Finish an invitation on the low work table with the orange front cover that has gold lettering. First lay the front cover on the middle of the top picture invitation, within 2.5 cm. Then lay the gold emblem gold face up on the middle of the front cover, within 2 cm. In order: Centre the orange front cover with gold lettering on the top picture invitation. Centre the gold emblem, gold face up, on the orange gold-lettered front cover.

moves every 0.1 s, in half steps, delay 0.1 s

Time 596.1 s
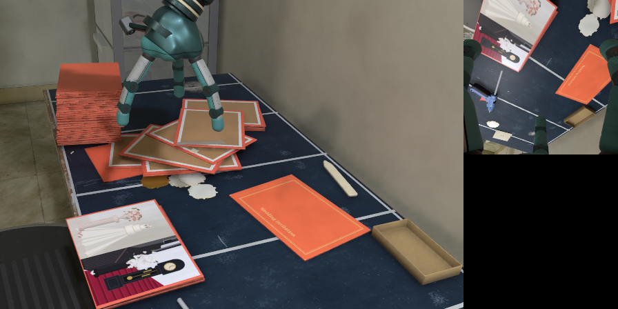C529 R477585435500600500587500549148t500416653i573542653m427542653e432502434

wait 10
R504500501501506498500t500506500i495497500m505497500
R508500503501512498500t500512500i490494500m510494500
R514500505502522497500i490494500m510494500
R520500506505530496500t500509500i492495500m508495500
R524500507506536495500t500500501i496498501m504498501
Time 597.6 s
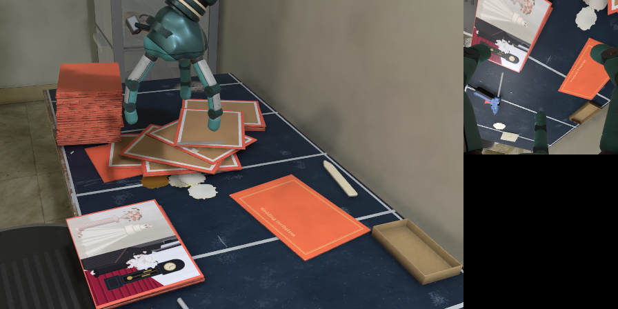C529 R479585436502600501592498538129t500427653i563536653m437536653e434502434

R526500508506538495500t500511502i482490502m518490502
R526500508503538495500t500498499i499500499m501499499
R528498509503538495500t500501499
R526500508504538498500t500497498
R526500508503538500500
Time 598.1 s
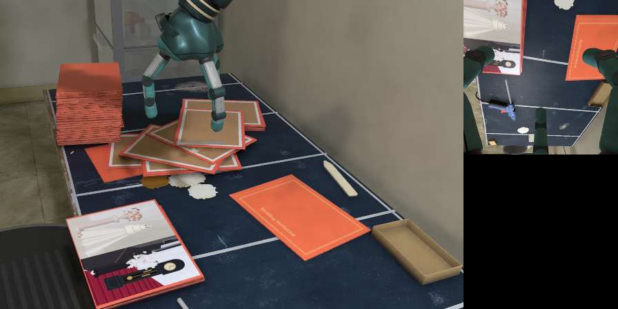C529 R485585438507600504599493508116t500430653i556532653m444532653e438501433

R526500508502538501500m498501500
R525500510502540501500
R528500509502540501500
R528500509502538501500
R528498509502538501500
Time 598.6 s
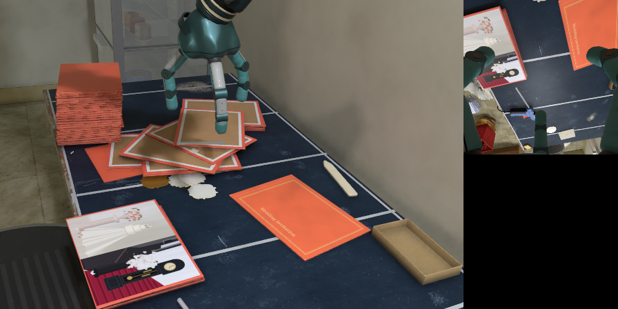C529 R493585441507600502595494469122t500431652i560534652m440535652e445500433

R526500508502540501500
R526500508502540501500
R526500508502538501500
R528498509502538501500
R526500508502538501500
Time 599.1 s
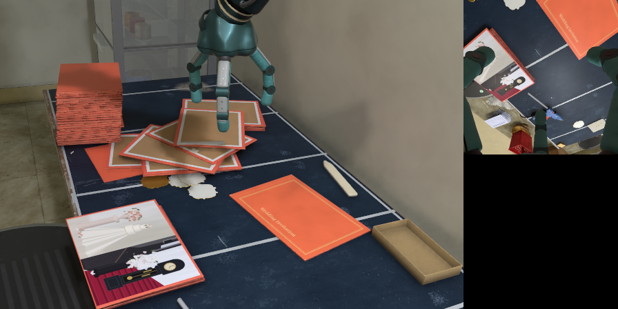C529 R500585443506600501578496438122t500431652i560534652m440535652e451498432

R526500508503538500500
R526500508503538500500
R528500509502540501500
R528500509500540500500
R528500509500538500500
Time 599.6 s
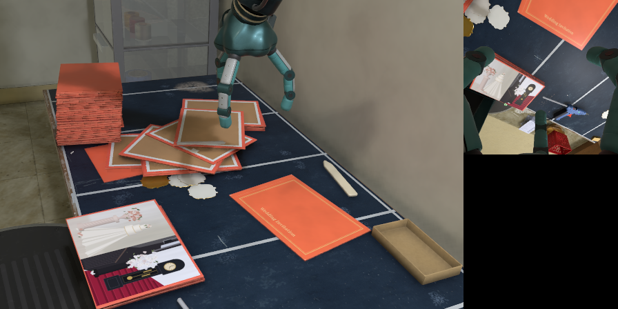C529 R507585445505600500551497414122t500431652i560534652m440535652e455496431

R525500510502538501500
R525498510502538501500
R528498509502538501500
R528500509502538501500
R526500508502538501500
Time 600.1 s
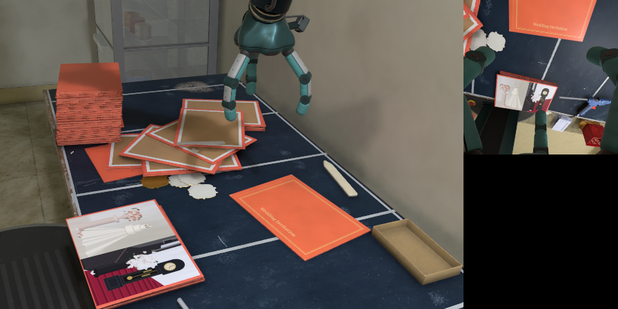C529 R514585448504600499518498402122t500431652i560534652m440535652e457495432

R526500508503538500500
R526500508501540498500
R528500509500540500500
R526500511502538501500
R528500509502538501500
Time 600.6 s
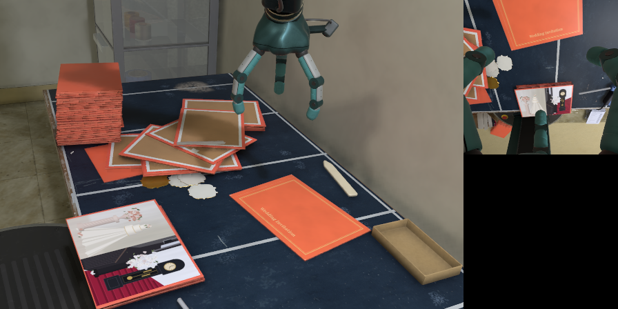C529 R520585450503600499486499401122t500431652i560534652m440535652e459494432

R526500508502538501500
R526500508502538501500
R528500509500538500500
R528500509500538500500
R526500508502538501500
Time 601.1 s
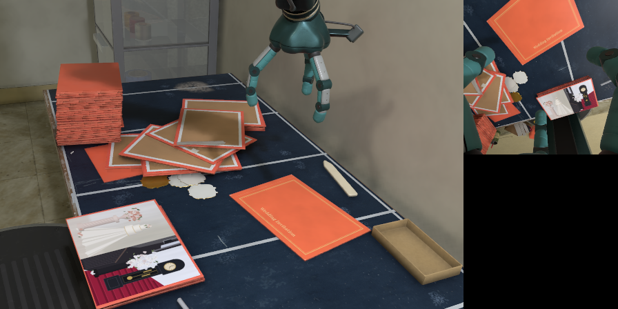C529 R527585452501600499452500412122t500431652i560534652m440535652e463492434

R526498508502538501500
R523498509500534500500
R517500507500526500500
R512500504500518500500
hold
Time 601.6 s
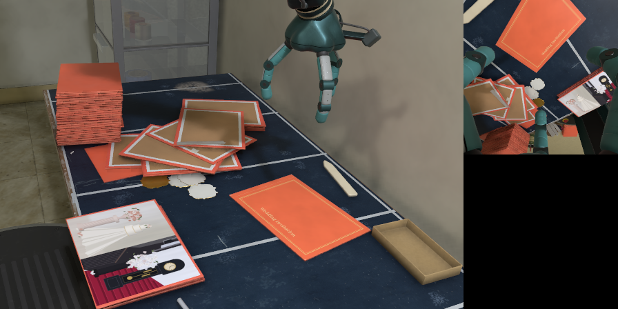C529 R534585454500600500426500432122t500431652i560534652m440535652e467489437

hold
hold
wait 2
Re490514498
Re484522499
Re482528497
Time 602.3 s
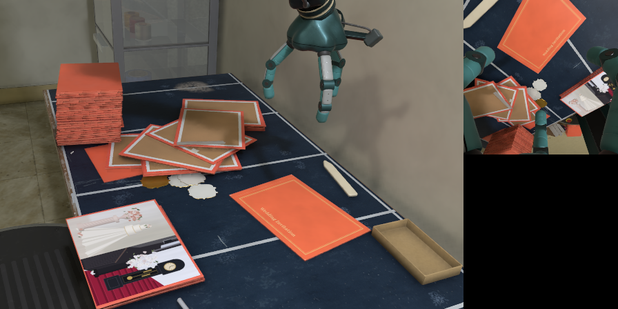C529 R534585455500600500425500434122t500431652i560534652m440535652e467490437

R500498500e482528497
Re482532497
Re482534497
Re482536497
Re482540497
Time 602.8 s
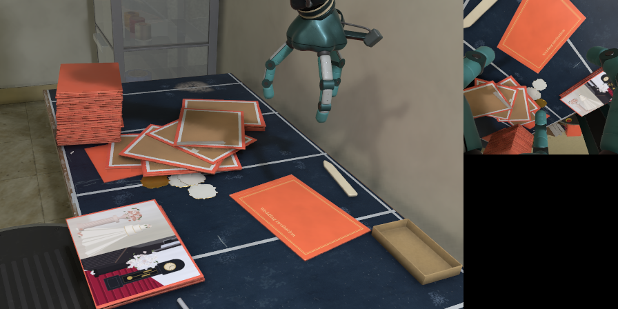C529 R534585455500600500425500434122t500431652i560534652m440535652e462498437

Re482542497
Re484544499
Re485544497
Re487544498
Re488546499
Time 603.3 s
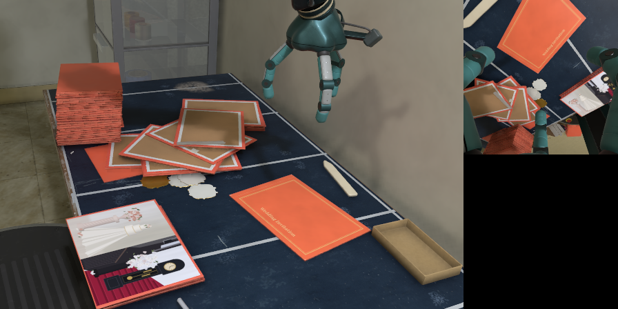C529 R534585455500600500425500434122t500431652i560534652m440535652e458509436

Re491548499
Re493548500
Re496546499
Re496544499
R500498500e498542499
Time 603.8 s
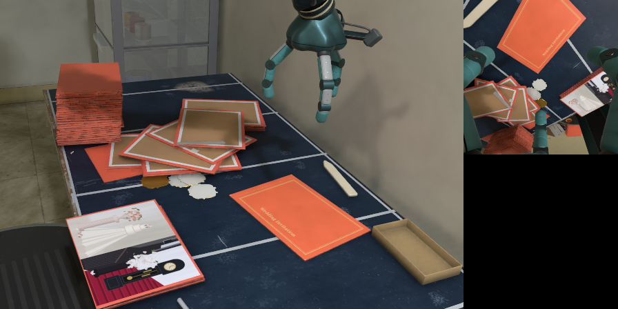C529 R534585455500600500425500434122t500431652i560534652m440535652e456521436

Re500542500
R500500500e502542501
Re503542500
Re504542501
Re504542501
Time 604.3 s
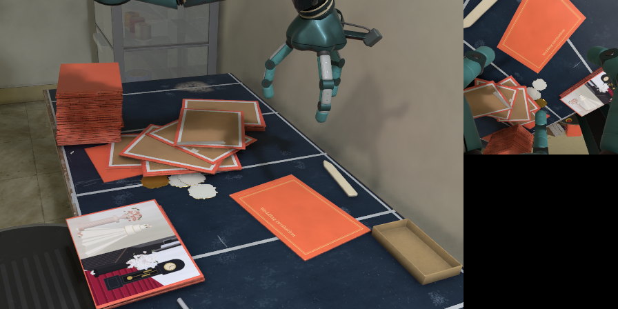C529 R534585455500600500425500434122t500431652i560534652m440535652e455532436

Re507540500
Re509538501
Re509538501
Re509538501
Re512538501
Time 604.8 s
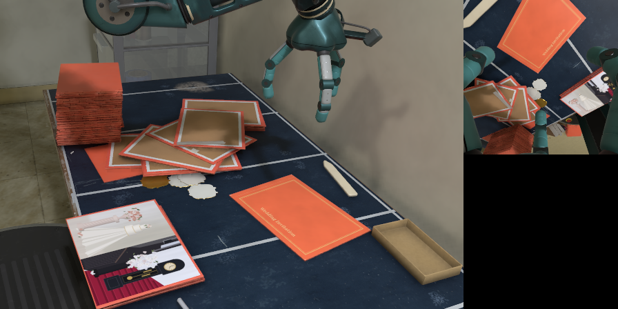C529 R534585455500600500425500434122t500431652i560534652m440535652e457543436

Re512538501
Re513536502
R500500500e513534502
Re512528501
R500502500e510524500
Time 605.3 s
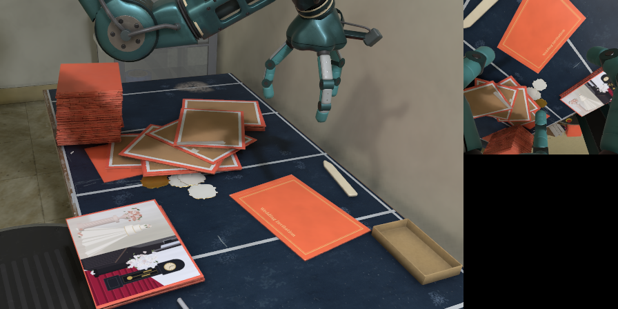C529 R534585455500600500425500434122t500431652i560534652m440535652e460553436

Re509520501
Re507516500
Re507514500
hold
R500502500e503510500
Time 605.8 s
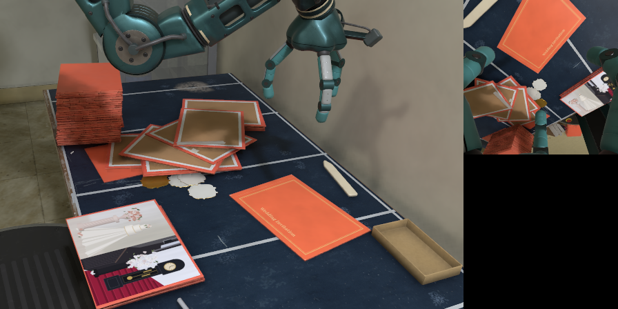C529 R534585455500600500425500434122t500431652i560534652m440535652e463558437

Re503508500
hold
hold
R500502500
R502514501500502500500
R505530503499504502500
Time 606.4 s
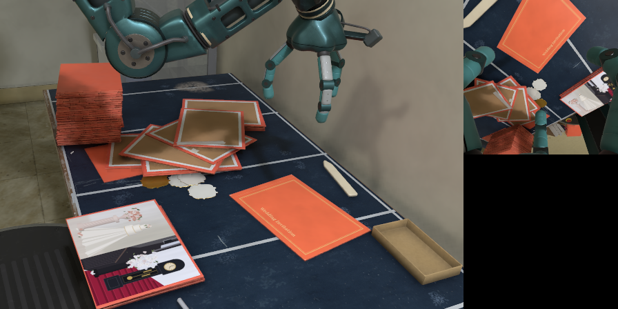C529 R534585455500600500425500434122t500431652i560534652m440535652e464559437

R510554507499506502500
R513574509499510502500
R515590510498512503500
R518596513498512503500
R519598511496510502500
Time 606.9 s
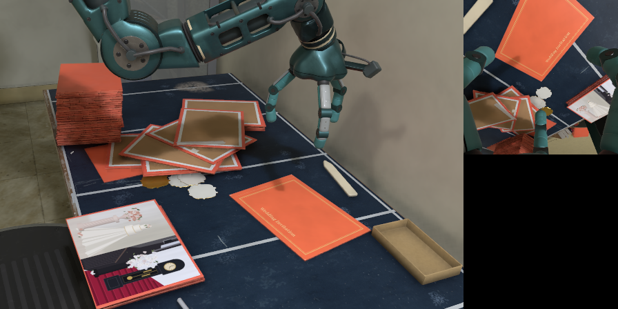C529 R537600456497600499421497439122t500431652i560534652m440535652e461560438

R519598511496512502500
R519596511498512503500
R516594511499510502500
R514588507497508500500
R511578505498506499500
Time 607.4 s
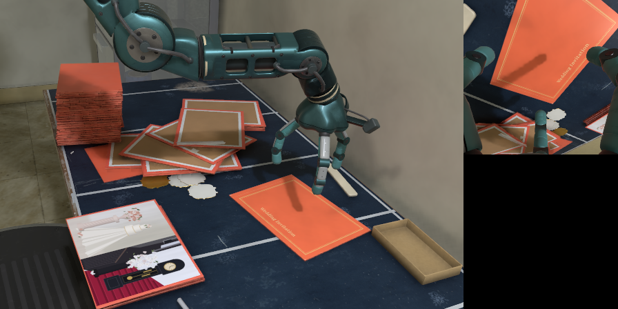C529 R541626459493600497415492448122t500431652i560534652m440535652e466557440

R507560505
R503546502501502498500
R502532501
R500520500
R500512500500500500500
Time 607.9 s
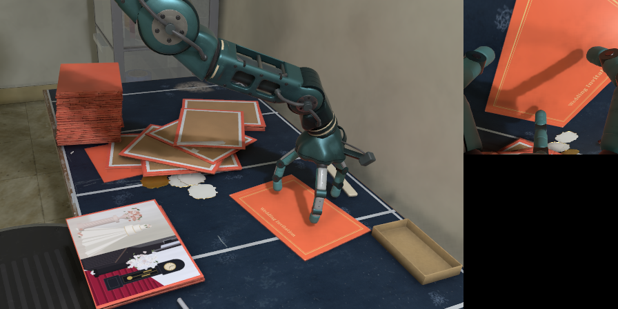C529 R543641460493600496414492450122t500431652i560534652m440535652e475551442

R500508500
hold
hold
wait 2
R498502499
R498504499
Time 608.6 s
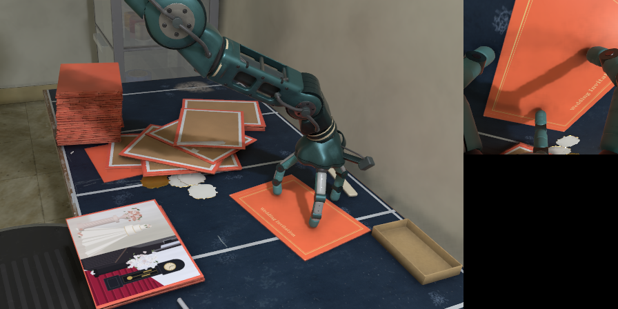C529 R543643460493600496413492450122t500431652i560534652m440535652e477549443

Rt500500501
hold
hold
R494502498t500506500i494497500m505497500
R492502494t500511499i489494500m510494500
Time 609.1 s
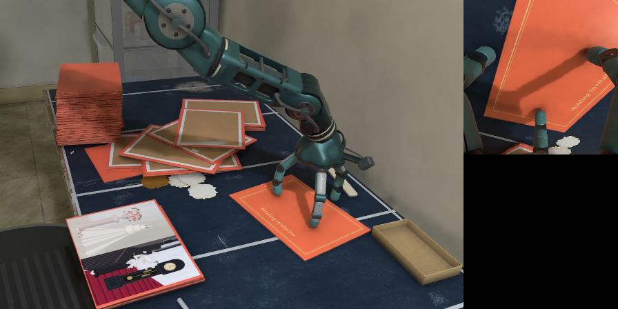C529 R543643460494600497413493450121t500431653i560534652m440535652e477549443

R487500491498500503500i489493501m510494500
R480500486498502503500t500509500i489493500m510494500
R474500482t500493500i489494500m510494500
R469500478499502502500t500493501i499500500m501499500
R467502477499502502500t500498500i498499500m503498500
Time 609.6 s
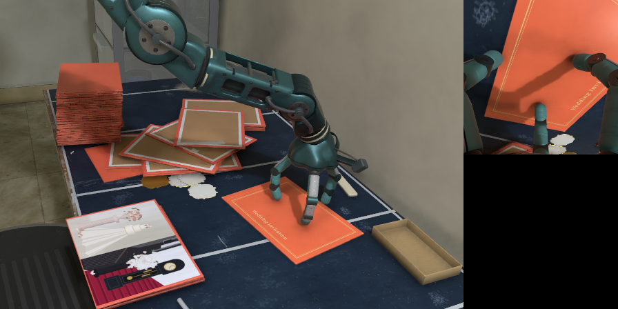C529 R539643457493600496413492451094t500437652i544525652m454526652e470555441

R468502476498504503500t500512500i492495499m509495499
R468502476t500514500i489494499m511494499
R467502477t500514500i488493499m512493499
R467502477499502502500t500513499i489494498m512493498
R467502477t500512499i490494497m510494498
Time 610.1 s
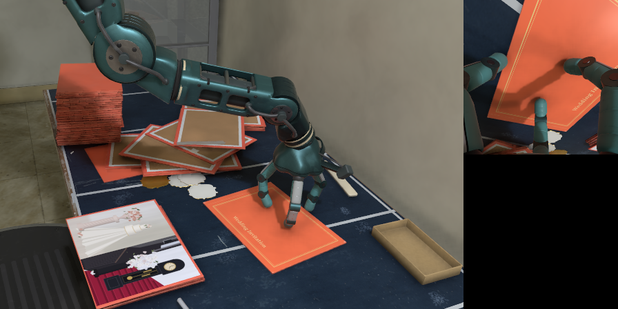C529 R530643451492600496412491453071t500448652i534520651m465520652e459562437

R470502477499502502500t500507499i495497496m505497498
R470502477500502503500t500500501i511506502m489506502
R470500477499504502500
R467502477t500497501
R466502476499502502500
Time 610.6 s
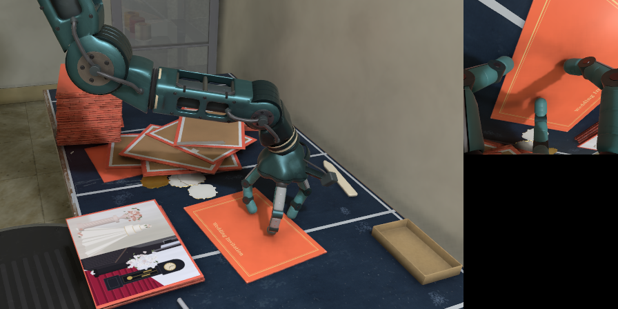C529 R523643445491599496411490455069t500454652i535520651m464521652e449566435

R464504475
R469504478499502502500
R472504481
R479504485t500502500
R484504489500502503500
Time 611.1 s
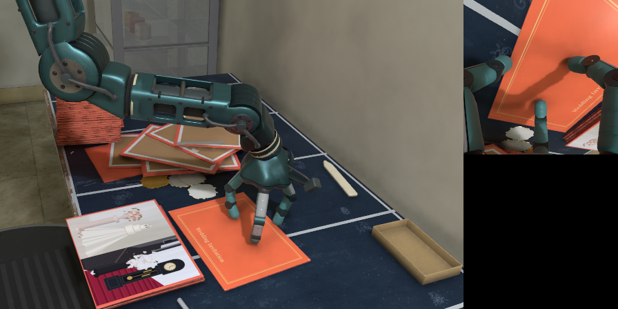C529 R515643439491600495410490457077t500452652i540523652m460523652e440568433

hold
hold
hold
R497498500t500503500
R499494502t500504500i498499499m502499499
R505492503t500508494i493496492m507496492
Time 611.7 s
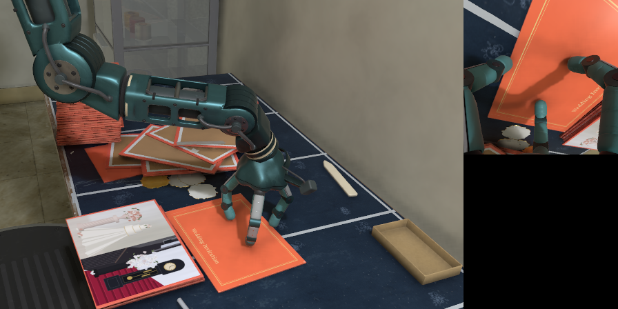C529 R513642438491599496410490457076t500453652i540523652m460523652e438569432

R511494505t500510489i489493485m510494487
R513498506499500502500t500512485i490494486m511494486
R511500508t500508494i498499499m502499499
R511502508t500503500i497498501m504497500
R511504508t500497502i499499498m501499497
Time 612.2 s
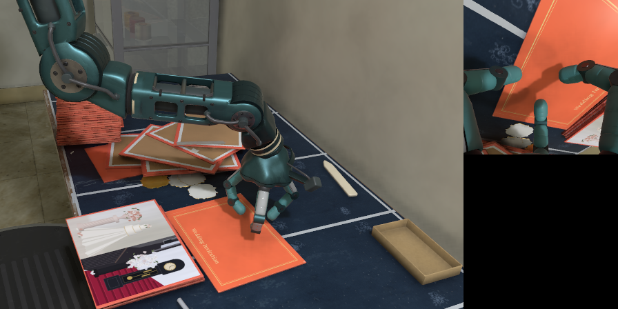C529 R515642440489599495410488457049t500468639i528516639m472516639e441568433

R511504508t500498497i498499495
R511504508t500501495
R511506505t500504497i497498497m503498497
R509510504t500502498i500500499m500500499
R505516503
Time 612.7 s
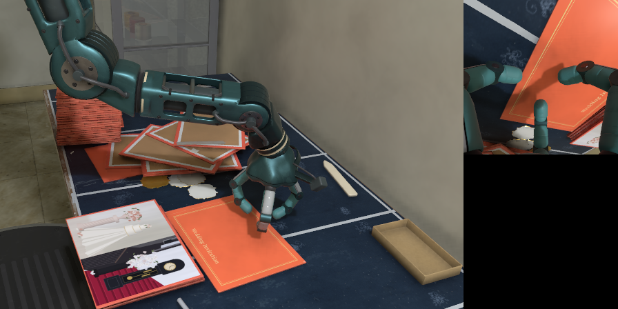C529 R518643441489599495410488457046t500468638i527515637m473515636e444567433

R502520501m498501501
R500518500
R500512500
R494506498
R491502496
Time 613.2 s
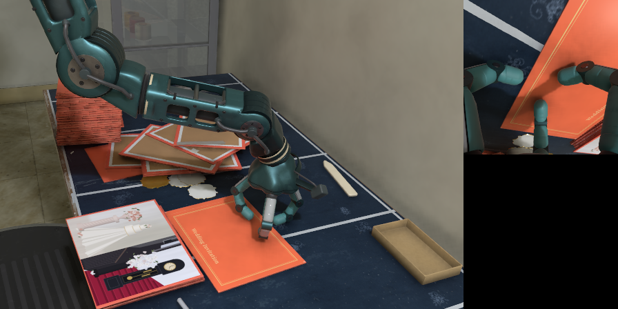C529 R519647442489599495410488457046t500469637i527515636m473516636e446567434

R487500494
R487500494
R487500494
R486500495
R488496496
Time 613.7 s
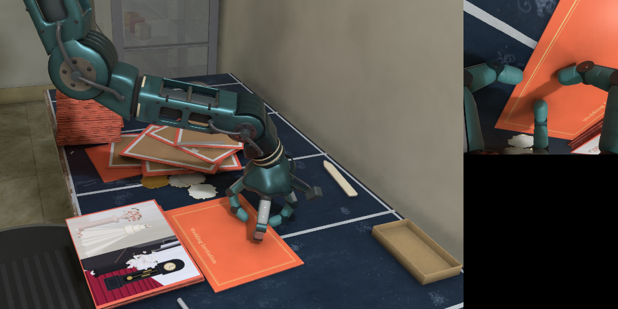C529 R516647440490599495410489457046t500468637i527515636m473516636e443568433

R492492497t500502499
R495486497t500503499
R497482498
R494478498t500504499
R494472498t500504498
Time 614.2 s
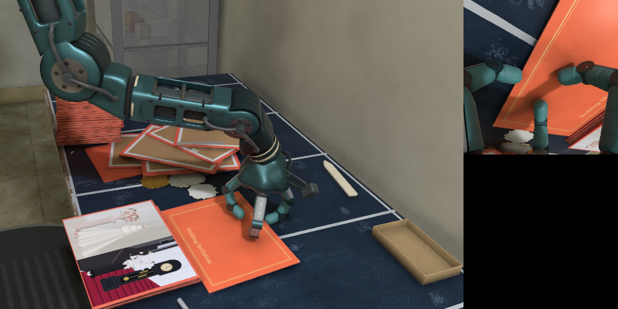C529 R514644440489599495410488457047t500467637i527515636m473516636e441568433

R492468497499500502500
R492466494
R489464495
R487460494500500500500
R481458492503500495500
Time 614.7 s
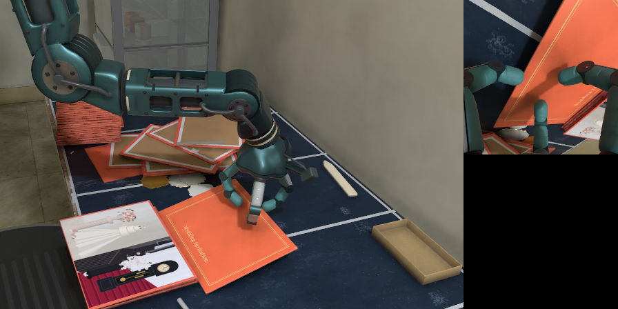C529 R512636439489599495410488457045t500469636i527515636m473516636e437569433

R478458490505500489500
R475458487506500487500t500501500
R473454486507500486500t500498501
R465454483509500484500
R459456481508500481500
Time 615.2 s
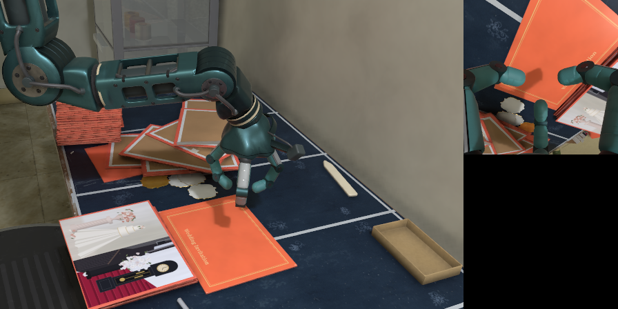C529 R507625436498600500410498457044t500471636i527515636m473516636e426570432

R453458477509500480500
R448460473509500480500
R443466473509500480500
R447472475508500481500
R465482483505500489500
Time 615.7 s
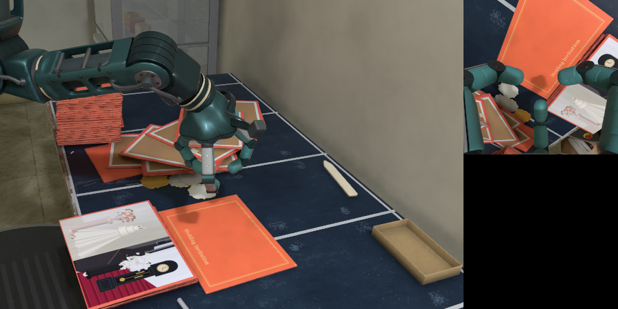C529 R494614430517598508411519458045t500469636i527515636m473516636e406569436

R487494494502500497500
hold
hold
R513512506498500503500
R525526513496500509500
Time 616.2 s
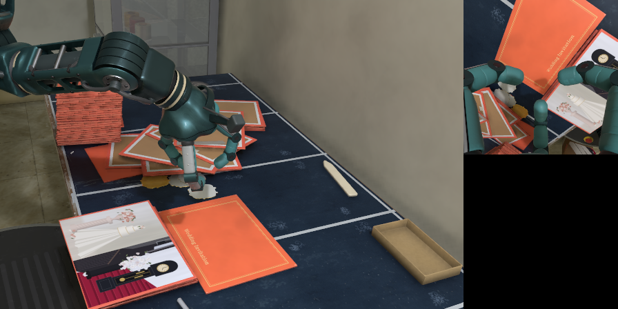C529 R490611428522597511412524458045t500469636i527515636m473516636e402568440

R542546520493500517500
R558560526491500520500
R565568528490498522500
R566570531488498524500
R566572531488500524500
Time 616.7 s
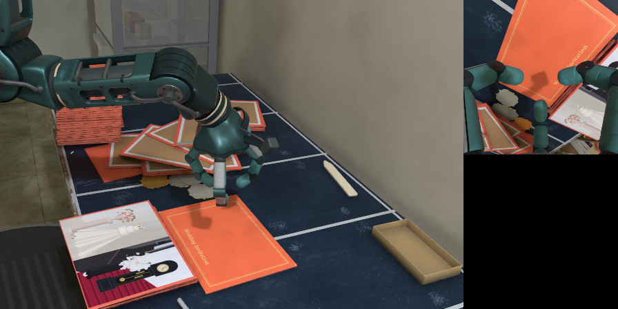C529 R500622433509599505410511457045t500469636i527515636m473516636e416570433

R563570529488500521500
R548564521491500516500
R530558516495500511500
R514548507
R503536502
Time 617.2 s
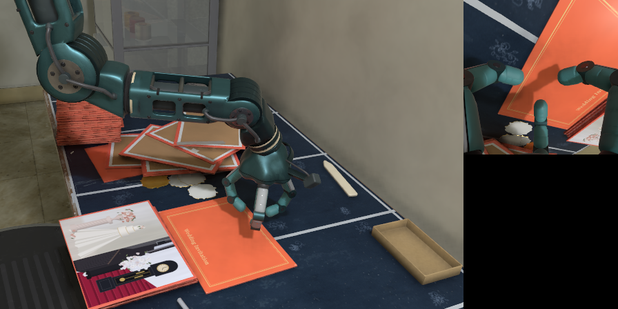C529 R515642440489599495411488457045t500469636i527515636m473516636e441568433

R500522500
R498512499
R494506498
R489502495
R486500493
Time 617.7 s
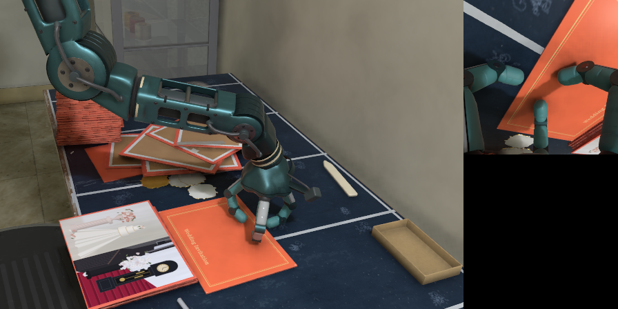C529 R515647440489599495411488457045t500469636i527515636m473516636e443568433

R486500493
R491494496
R492490497
R494486498
R495484497
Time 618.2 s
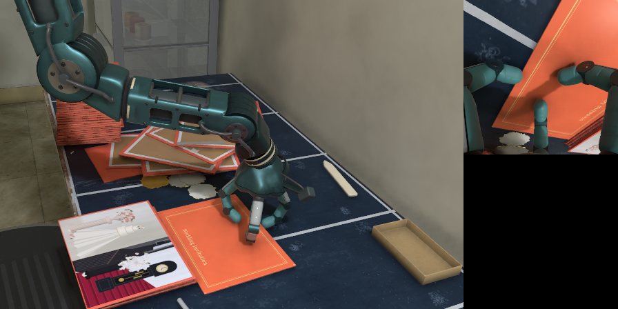C529 R513646439489599495411488457047t500467637i527515636m473516636e439569432

R497478498t500503499
R495476497
R494474498
R492472497t500503498
R491470496501500498500t500503498
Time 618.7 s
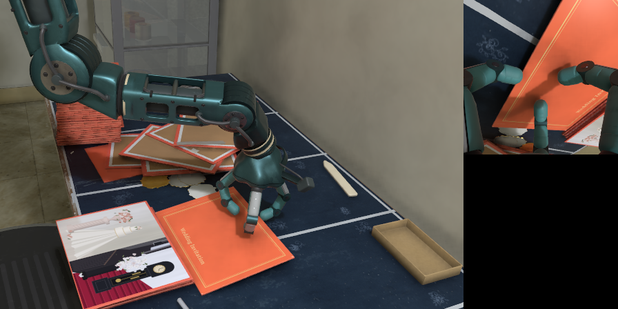C529 R511641438489599495411488457046t500468637i527515636m473516636e437569432

R491470496502500497500t500503498
R489472495502500497500
R487472494502500497500
R486470493501500496500
R486472493502500494500
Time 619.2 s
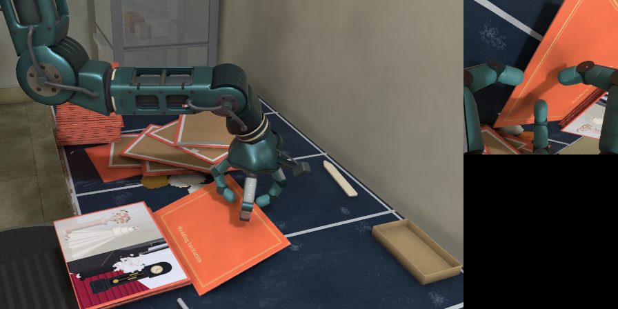C529 R509634437492600496410491457045t500469636i527515636m473516636e432570432

R486474493503500495500
R483474493503500495500t500502500
R481474492502500494500
R480474491503500492500
R478474490505500493500
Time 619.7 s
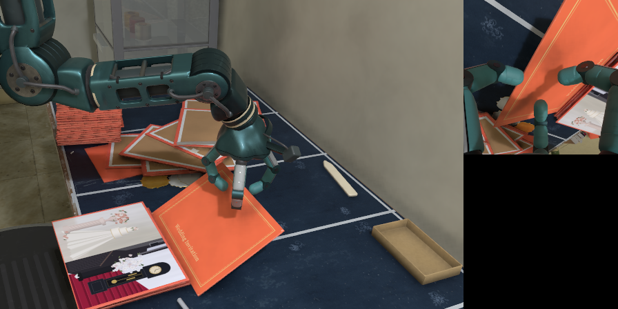C529 R505625435498600499410497456045t500469636i527515636m473516636e425571432

R476474488505500493500
R475476487504500491500
R473478486504500491500
R470480487504500491500
R470480487504500491500
